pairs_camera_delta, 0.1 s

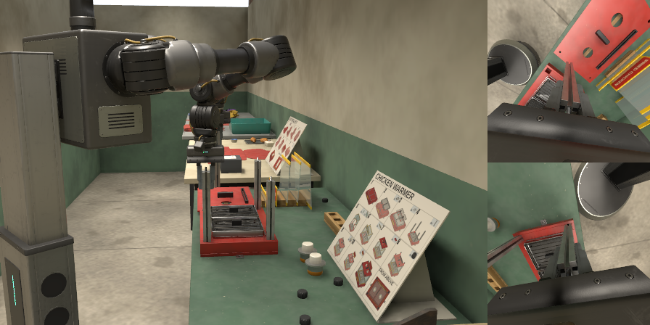R -115 69 1383, 0 98 20, -99 2 -10, 24. L -111 -80 1780, 0 98 20, 84 -10 53, 24. Base. Camera 566, 0 -98 -20

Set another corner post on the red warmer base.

R: position x=+0 y=+4 z=+0 grip=-24 | L: position x=+0 y=-1 z=-1 rotation rx=+0.1 ry=+0.0 rz=-0.1 grip=-24 | base forward=+0 left=+0 turn_left=+0.0
